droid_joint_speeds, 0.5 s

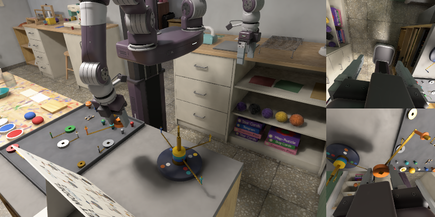R joints 63 42 18 98 2 41 4, 213 -477 186, -12 30 -95, -93 -36 1, 47. L joints -12 14 28 106 0 31 12, 396 118 283, 0 0 -100, 0 -100 0, 94. Torso joints 828. Base. Camera 784 -838 621, -60 62 -51, 74 67 -6

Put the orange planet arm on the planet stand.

[-0.61, 0.02, -0.08, -0.15, 0.32, 0.15, 0.50, 0.60, 0.00, 0.00, 0.00, 0.00, 0.00, 0.00, 0.00, 0.00, 0.000, 0.000, 0.000, 0.000]
